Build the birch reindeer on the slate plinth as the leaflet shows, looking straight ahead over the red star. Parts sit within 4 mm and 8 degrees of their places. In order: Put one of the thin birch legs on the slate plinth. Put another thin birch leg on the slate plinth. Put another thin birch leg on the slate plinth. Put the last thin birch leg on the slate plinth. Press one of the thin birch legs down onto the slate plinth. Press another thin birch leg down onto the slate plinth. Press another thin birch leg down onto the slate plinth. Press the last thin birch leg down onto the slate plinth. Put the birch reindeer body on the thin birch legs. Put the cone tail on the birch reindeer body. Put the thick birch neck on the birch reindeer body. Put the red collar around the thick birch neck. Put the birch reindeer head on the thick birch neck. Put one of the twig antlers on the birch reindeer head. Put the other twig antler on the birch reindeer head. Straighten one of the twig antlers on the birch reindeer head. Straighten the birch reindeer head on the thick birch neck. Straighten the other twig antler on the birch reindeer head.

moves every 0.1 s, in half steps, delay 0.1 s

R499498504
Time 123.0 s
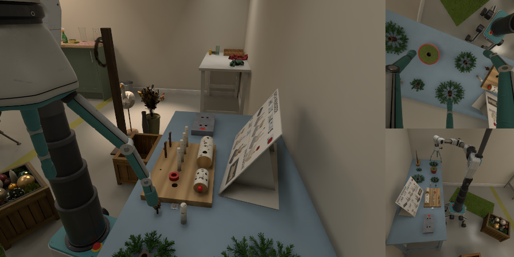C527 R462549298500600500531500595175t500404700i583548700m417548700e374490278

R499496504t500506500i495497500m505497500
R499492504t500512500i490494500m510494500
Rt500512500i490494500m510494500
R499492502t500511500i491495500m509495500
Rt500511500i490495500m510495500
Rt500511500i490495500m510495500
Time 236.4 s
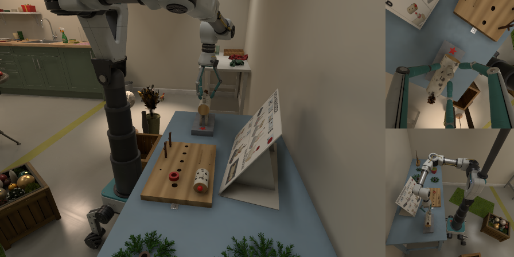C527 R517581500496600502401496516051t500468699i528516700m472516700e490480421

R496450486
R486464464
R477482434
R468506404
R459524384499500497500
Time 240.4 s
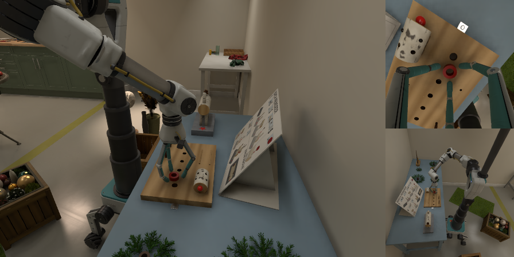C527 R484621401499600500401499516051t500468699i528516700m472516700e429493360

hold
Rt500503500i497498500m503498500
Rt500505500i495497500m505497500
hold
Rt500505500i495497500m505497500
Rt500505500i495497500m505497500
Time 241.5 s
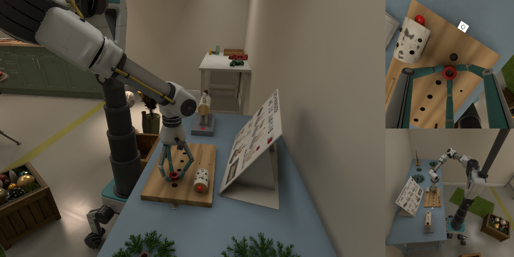C527 R484621401500600500401500516032t500477700i519511700m481511700e429493360

Rt500511496i485492494m515491494
R498484506i486492495
R501468511t500510497
R509450532
R517442558i487493496m514492495e522478505
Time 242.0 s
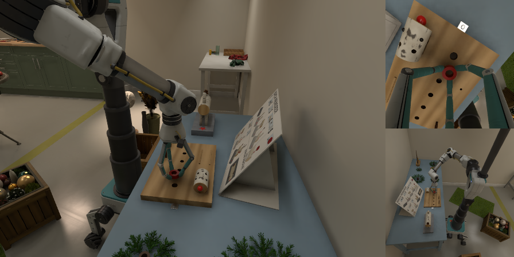C527 R484619402500600500401500516029t500479699i518510699m482510699e428492360

R528434589e548478515
R534430610e564478523
R539428622e578476531
R537430627
R538430630
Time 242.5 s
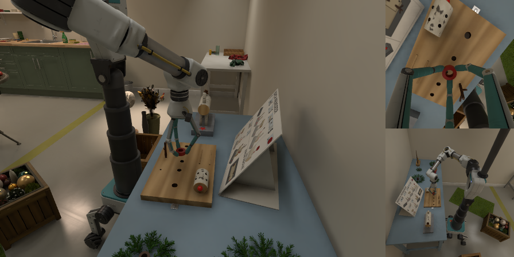C527 R491606421500600500401500516029t500479699i518510699m482510699e438488363

R538432630
R538432630502498501500
R539434628e588476566
R540434630e588474572
R541434629e583474575
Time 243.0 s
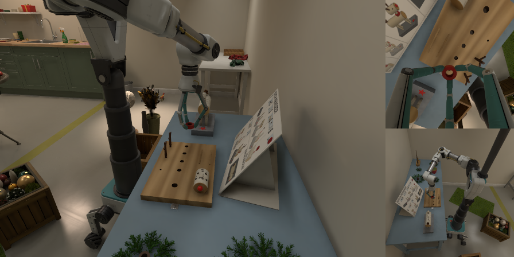C527 R499592447499600500401499515029t500479699i518510699m482510699e458484375

R540432630
R539432628i486494496m515492495
R538434630
R538436630
R540440632
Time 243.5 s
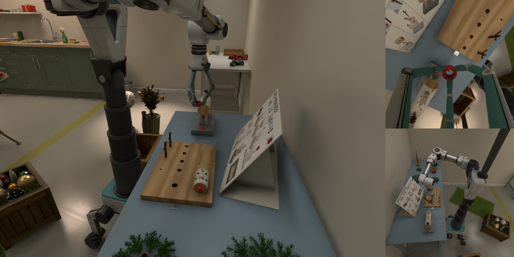C527 R508579473499600500401499515029t500479699i518510699m482511699e475479393

R538446630
R535460620
R530478604e539494588
R521502572
R511518543
